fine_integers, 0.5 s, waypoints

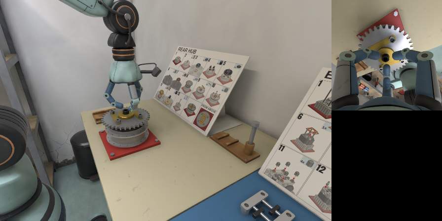R 282 2 117, 0 0 -100, -87 -49 0, 30, tips 0 -24 133, 20 11 132, -20 11 133. Base. Camera 108 -483 345, 49 76 -42, 84 -54 1
28163,226,11723,-27077,15894,20,3016,0,-2427,13268,1967,1064,13241,-1968,1114,13251,0,0,0

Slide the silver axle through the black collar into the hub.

38032,-9107,13905,-30426,7811,101,3043,0,-2382,13300,2021,1106,13265,-2009,1154,13273,21,-9,1
